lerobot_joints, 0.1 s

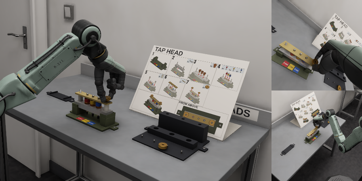R joints 17 12 118 14 -94 -17, 592 -82 117, 0 1 -100, 99 11 0, 10, tips 17 36 149, 21 77 150, 8 54 84, -14 49 75. Torso joints 676. Camera -70 -858 453, 69 66 -29, 71 -71 6
{"j1.pos": 16.5, "j2.pos": 11.7, "j3.pos": 117.6, "j4.pos": 14.0, "j5.pos": -94.4, "j6.pos": -17.5, "grip.pos": 9, "thumb_x.pos": 17.1, "thumb_y.pos": 36.0, "thumb_z.pos": 148.6, "index_x.pos": 21.5, "index_y.pos": 77.2, "index_z.pos": 149.9, "middle_x.pos": 8.1, "middle_y.pos": 53.8, "middle_z.pos": 84.1, "ring_x.pos": -14.2, "ring_y.pos": 49.3, "ring_z.pos": 74.9, "t1.pos": 675.9}

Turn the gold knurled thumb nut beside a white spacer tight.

{"j1.pos": 16.4, "j2.pos": 11.7, "j3.pos": 117.6, "j4.pos": 13.9, "j5.pos": -94.5, "j6.pos": -17.4, "grip.pos": 13, "thumb_x.pos": 19.1, "thumb_y.pos": 32.0, "thumb_z.pos": 148.6, "index_x.pos": 20.5, "index_y.pos": 82.2, "index_z.pos": 149.9, "middle_x.pos": 8.1, "middle_y.pos": 53.8, "middle_z.pos": 83.4, "ring_x.pos": -14.2, "ring_y.pos": 49.3, "ring_z.pos": 75.0, "t1.pos": 676.0}
